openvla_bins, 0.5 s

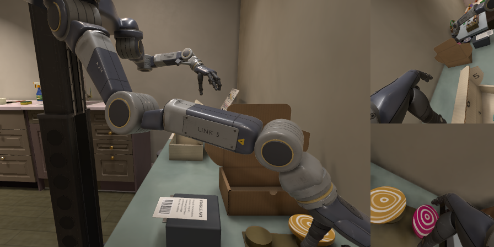R 262 239 344, 1 98 21, 95 6 -32, 96, tips 16 -12 123, 23 101 126, 6 106 125, -10 40 66, -21 39 60. L 116 -160 1001, 21 98 4, -59 9 81, 96, tips 15 12 123, 23 -105 125, 6 -106 126, -10 -40 66, -22 -39 60. Base. Camera 357, -1 -98 -21

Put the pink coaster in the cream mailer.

128 138 130 128 128 128 255 127 130 129 129 124 129 128 125 128 128 128 128 128 128 128 128 128 128 128 128 128 255 128 128 128 128 128 128 128 128 128 128 128 128 128 128 128 128 128 128
